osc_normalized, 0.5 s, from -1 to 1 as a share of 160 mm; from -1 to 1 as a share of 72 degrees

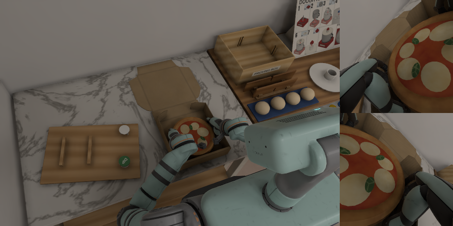R 401 -123 16, -1 5 -100, 100 0 0, 30, tips 13 10 91, 13 69 92, 5 36 62. L 399 44 15, 0 -5 -100, -100 -1 0, 29, tips 12 -11 90, 13 -68 91, 5 -36 61. Base. Camera -48 325 1009, 50 -26 -83, -35 -93 9

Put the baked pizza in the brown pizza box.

[-0.008, -0.004, -0.074, 0.000, 0.000, 0.000, 0.25, 0.000, 0.000, 0.000, 0.000, 0.002, -0.006, 0.000, 0.000, 0.000, -0.009, -0.001, -0.067, 0.000, 0.000, 0.000, 0.29, 0.000, 0.000, 0.000, 0.000, 0.000, 0.000, 0.000, 0.000, 0.000, 0.000, 0.000, 0.000]
